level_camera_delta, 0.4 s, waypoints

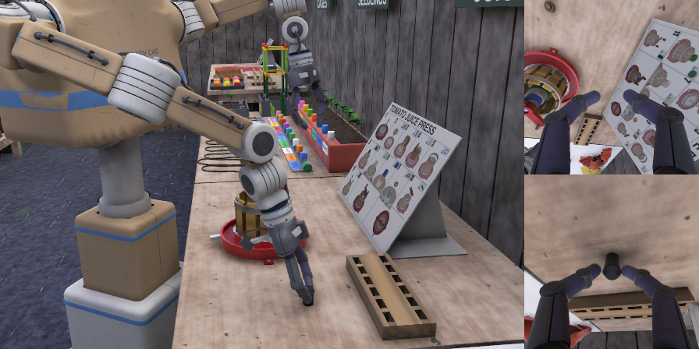R 74 502 831, 34 94 -7, 18 1 98, 26, tips 0 -22 146, 0 21 147. L 124 279 1285, 17 98 -11, 86 -10 50, 30, tips 0 23 146, 0 -23 146. Base. Camera 533, -1 31 95, 100 2 0

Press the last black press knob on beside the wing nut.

R500502500500500500480t500501500i500497499 L500500500500500500499t500500500i500501499 B500500500
